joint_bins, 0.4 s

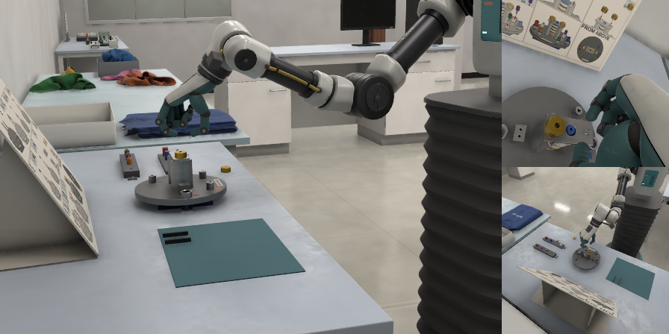R joints 47 -3 71 -22 -84 29, 654 -259 131, 0 -1 -100, 86 -52 0, 15, tips 17 26 106, 18 68 108, 6 43 74, -10 40 66, -21 39 60. Torso joints 327. Base. Camera 1051 1013 407, -38 -89 -25, -92 40 -2

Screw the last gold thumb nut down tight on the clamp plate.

88 163 179 172 122 111 39 128 128 128 128 128 128 128 128 128 128 128 128 128 128 128 128 128 128 128
